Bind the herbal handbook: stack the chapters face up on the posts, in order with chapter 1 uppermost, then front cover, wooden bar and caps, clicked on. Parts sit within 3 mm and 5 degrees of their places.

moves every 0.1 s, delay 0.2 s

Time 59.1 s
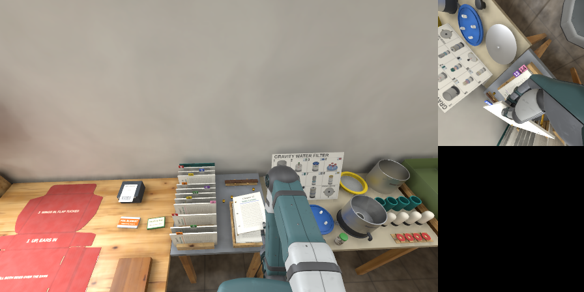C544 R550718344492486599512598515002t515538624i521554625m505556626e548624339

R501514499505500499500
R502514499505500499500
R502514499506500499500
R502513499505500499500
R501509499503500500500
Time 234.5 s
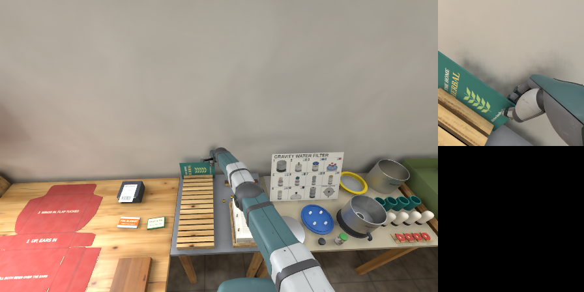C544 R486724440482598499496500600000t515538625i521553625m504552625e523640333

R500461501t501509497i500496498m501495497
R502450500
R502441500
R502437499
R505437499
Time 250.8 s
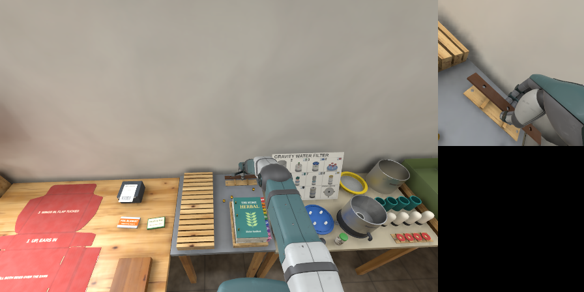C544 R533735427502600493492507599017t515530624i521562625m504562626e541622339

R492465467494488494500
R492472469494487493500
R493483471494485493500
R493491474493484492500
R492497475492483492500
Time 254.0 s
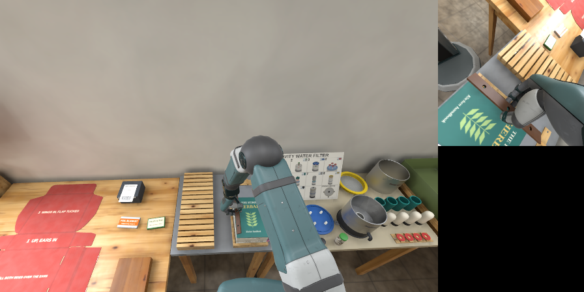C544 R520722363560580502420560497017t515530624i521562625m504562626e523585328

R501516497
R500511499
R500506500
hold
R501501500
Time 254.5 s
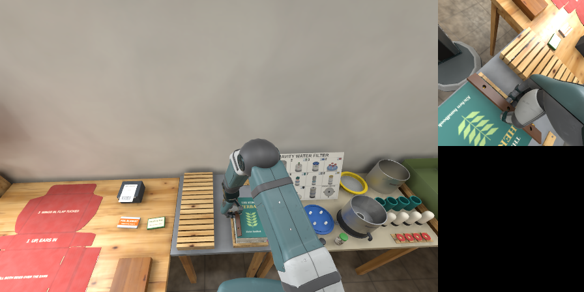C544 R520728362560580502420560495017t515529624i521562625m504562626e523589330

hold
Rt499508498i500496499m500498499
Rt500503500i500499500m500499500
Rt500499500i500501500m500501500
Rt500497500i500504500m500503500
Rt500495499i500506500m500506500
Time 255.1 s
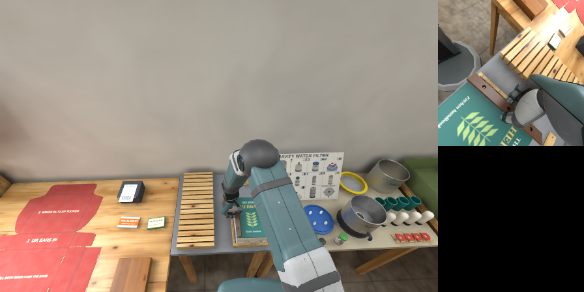C544 R520728363560580502420560495018t515529624i521562625m504561625e523589330

Rt500494500i500509501m500510501
Rt500497500i500510501m500511501
Ri501511501m500511501
Rt500501500i501511501m500510501
R498500500i501511502m500509502
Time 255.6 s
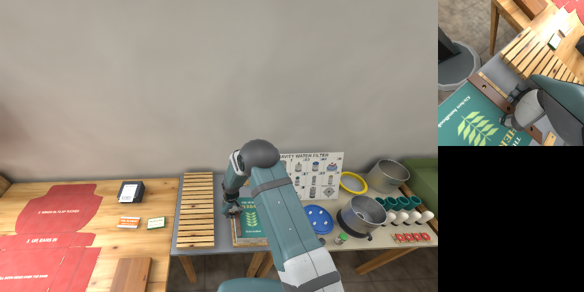C544 R520728363560580502420560495028t515522624i521565624m504567624e523589330

R495498499500499500500i501512502m500502501
R493494499500498500500i501513502m500496500
R494489500i500499500m500495500
R496485500500499500500i499494500
R497484500i499493500m500498500
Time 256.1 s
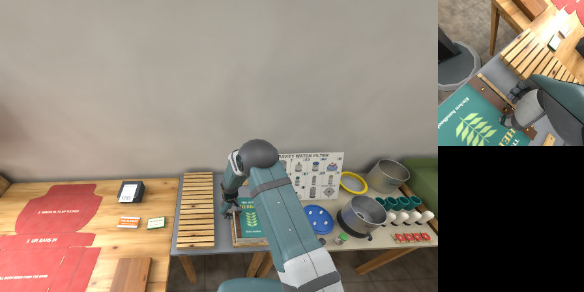C544 R519727362560580503421560494037t515523624i522577626m504574625e522588329

R498489500
hold
hold
hold
hold
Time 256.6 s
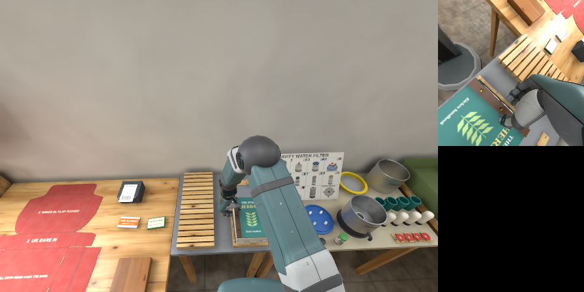C544 R517721362560580504421560494032t515523624i521570626m504570625e522584327

hold
R501500499
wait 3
R503499506501504500500t500501500i500497500m500499500
R507498511503509501500t501505499i500495499m500498499
R510498516505514502500t500501500i500498500m500499500
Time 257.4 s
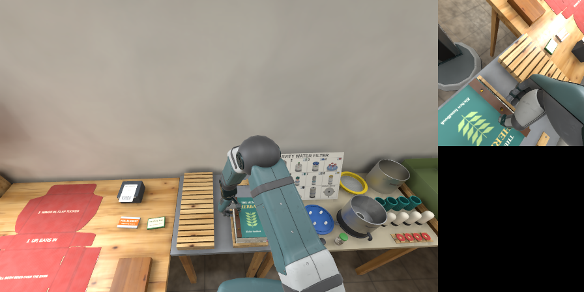C544 R518721362560580504421560494032t515523624i521570626m504570625e522584327

R512498519506517502500t500504499i500497499m500498499
R512498521507519503500t500500501i501500500m500500501
R513499522507519503500t500504499i500497499m500499500
R513500521506518503500t500499501i500502501
R514500521506518503500
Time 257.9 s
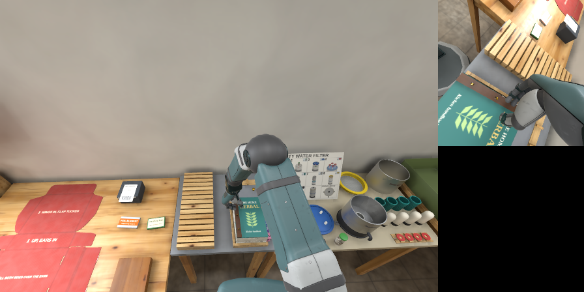C544 R522720370558582496420557518025t515527624i521566625m504568625e527584329

R513499521507519504500
R514500521507519504500t500499500i500501500
R514500521507518504500
R514500522507518504500
R514500522507518505500
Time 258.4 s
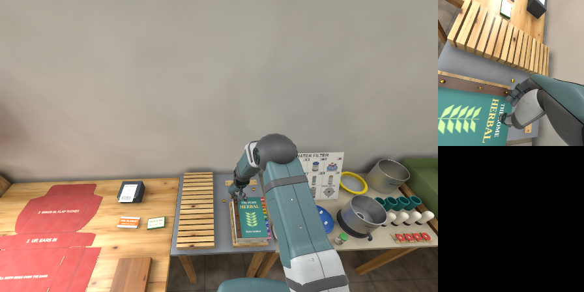C544 R528720381550586487428549550027t515526625i521568626m504568625e533585331

R515500522507518505500
R515500521507518505500
R515500521507517505500
R515500521507517506500
R515499522507517506500
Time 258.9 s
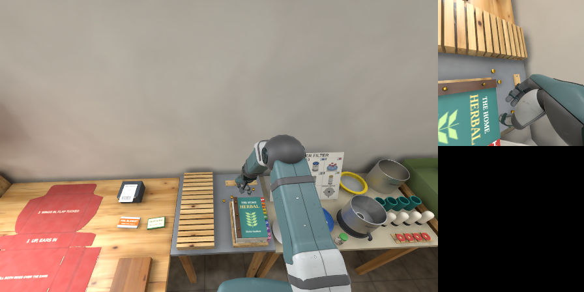C544 R535721392537591483445536576027t515526624i521568626m504568625e539588333

R515499522508517506500
R515500521508517507500
R515500521508517507500
R515501521508517507500
R515503521508516507500
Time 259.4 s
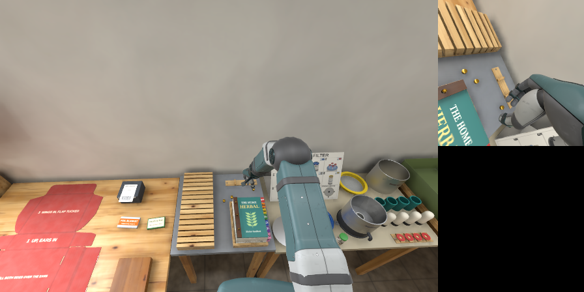C544 R542721403522596486469521593027t515526624i521568626m504568625e544591334

R514508519507515507500
R513518517506512506500
R510528513505510505500
R508536511505508504500
R508539510504507504500
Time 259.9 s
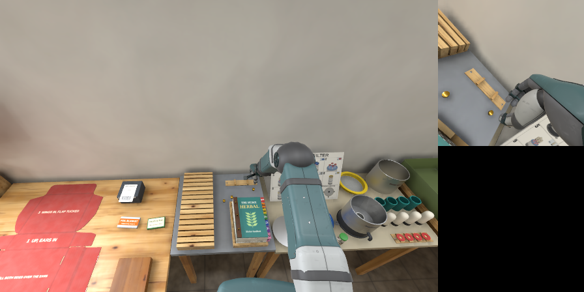C544 R548724413507600493493507600027t515526624i521568626m504568625e549599336

R507536507504506503500
R505528505503505503500
R502516503
R501506501
hold
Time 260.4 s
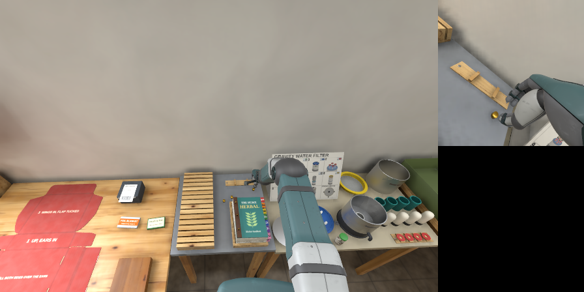C544 R551742418500600499505501600027t515526624i521568626m504568625e551617339

hold
R500515500
R500529499
R500530498
R501519500
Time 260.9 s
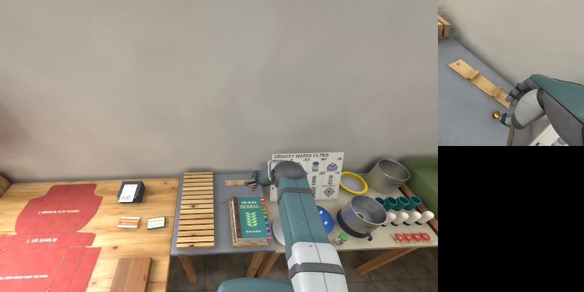C544 R552745419500600500506500600027t515526624i521568626m504568625e551620339

R501509500
hold
hold
Rt500505500i500494500m500496500
hold
Rt500505500i500494499m500496500
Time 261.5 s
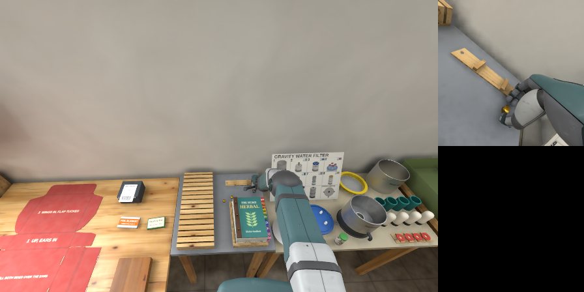C544 R552754418500600500506500600027t515526624i521568626m504568625e551630338

Rt500504500i500494499m500496500
Rt500504500i500495500m500496500
Rt500504500m500496500
Rt500499500i500501500m500496500
Rm500496501
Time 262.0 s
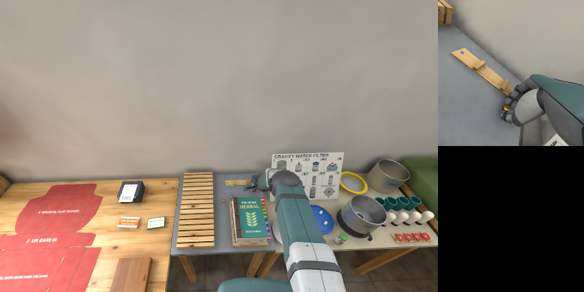C544 R552754418500600500506500600014t515532624i521559625m504562625e551630338

Rm500496501
Rm500495500
Rm500494499
Rt500504499i500498500m500499499
Rt501508498i500496499m500499499
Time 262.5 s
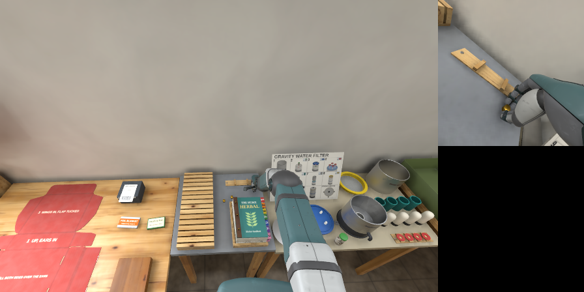C544 R552754418500600500506500600012t515531624i521560625m504556626e551630338

Rt500506499i500497499m500500499
R499497499
R499486498t500505499i500496499m500498499
R498472496t501506498
R497458493
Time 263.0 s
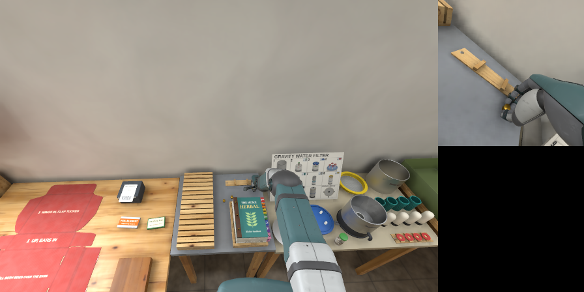C544 R552754418500600500506500600008t515533624i521559625m504554625e551629338

R496450490500499500500t501507498i499494498m501497499
R494449487t500508498
R493453483500499500500t500509498i499493498
R489465474499498500500m500497499
R485477464499497500500
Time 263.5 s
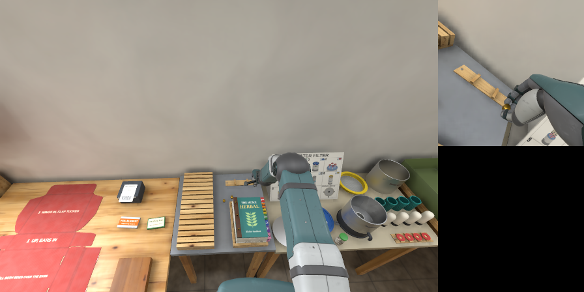C544 R550734414500600501505499600007t515534624i521559625m504553625e550607338

R481489455499497500500t501509497
R479495450500496500500
R478498448499495500500
R477499448499495500500
R477499448499495500500
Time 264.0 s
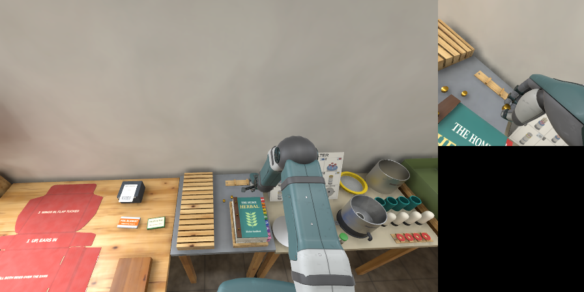C544 R542723395500600501500499600007t515534624i521559625m504553625e546589333

R477499447500494500500
R477498448500494500500
R477499448499494500500
R478500450499493500500
R480501453499493500500
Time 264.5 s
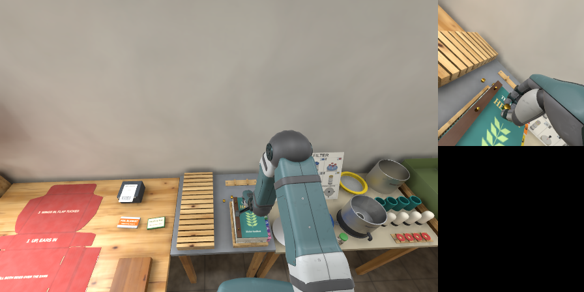C544 R531722368500600501490499600007t515534624i521559625m504553625e539582330

R483502462500494500500
R487502471500495500500
R493502484
R497501494
hold
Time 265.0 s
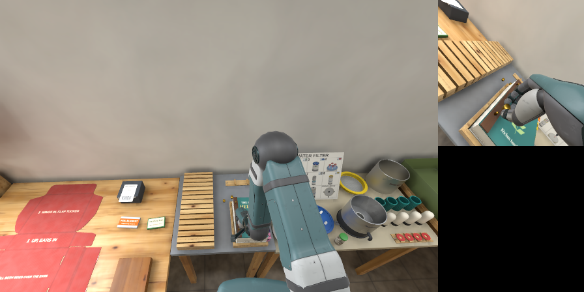C544 R522722346500600500479500598007t515534624i521559625m504553625e530582329

hold
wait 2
R500504501
R500508501
R501509501i500492497m500498499
R500507500
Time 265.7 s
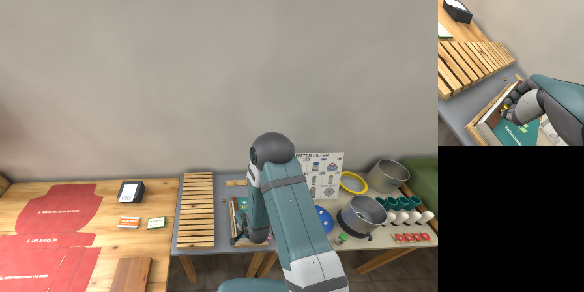C544 R522723346500600500479500598007t515534624i521559625m504553625e530583329

R500505499
R500505499
hold
hold
hold
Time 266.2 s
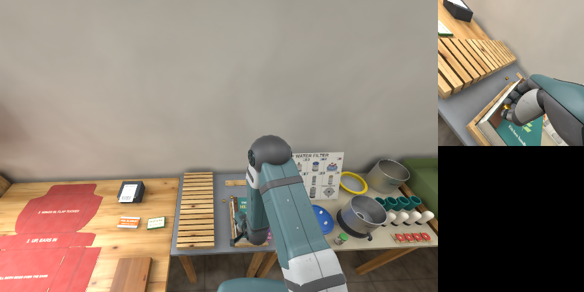C544 R522726346500600500479500598006t515534624i522558625m504553625e529587331

hold
Rt501505499i499497499m500499500
Rt501500500i500499500m500499500
Rt500498500i500502500m500502500
R500500500t500496500i500504500m500504500
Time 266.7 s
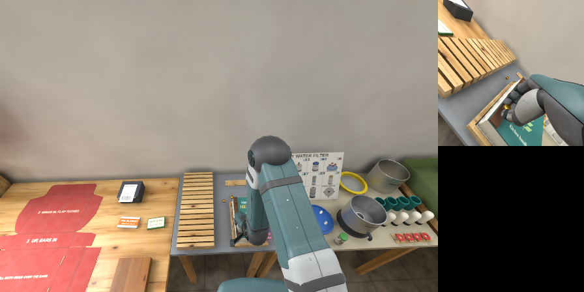C544 R522727346500600500479500598007t515534624i522558625m504553625e529587331

Rt500495500i500506500m500511500
Rt500495500m500512500
Rt500499500m500507500
Ri499501500
R500497500t501500500i499501500m500501500
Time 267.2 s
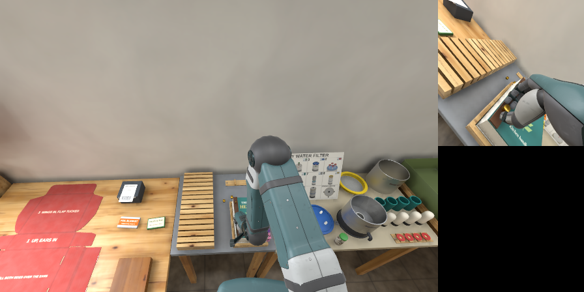C544 R522727346500600500479500598020t515528624i522564625m504563625e529587331

R500492500t500499500
R500489502i500501500
R500491507
R499494511500501500500
R499498514
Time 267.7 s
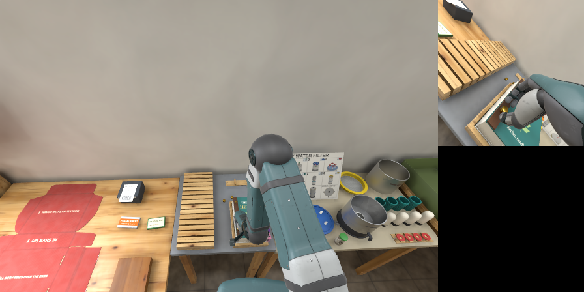C544 R522724346500600500479500598023t515527624i521566625m504566625e530583329

R499500511
R500503506
R501505501
R501508500
R501510500
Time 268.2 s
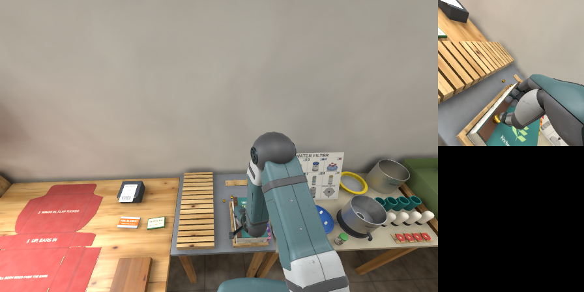C544 R522723351500600500479500598024t515527624i521566625m504566625e530583329

R501514500
R501515501t500499501
hold
R501511501
R500504501501500500500t500498502
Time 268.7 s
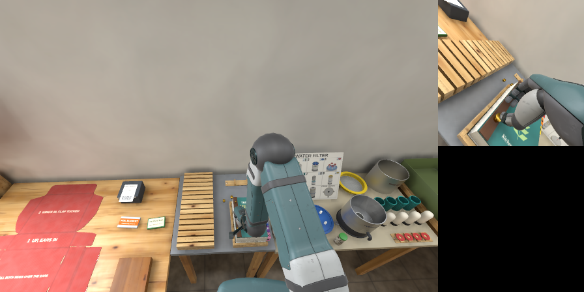C544 R522725352500600499480501598023t515528623i521566625m504566625e530584331

R500500498
R500497491t501498502
R501497486501499500500
R501499485t501499500
R501505489t500501499
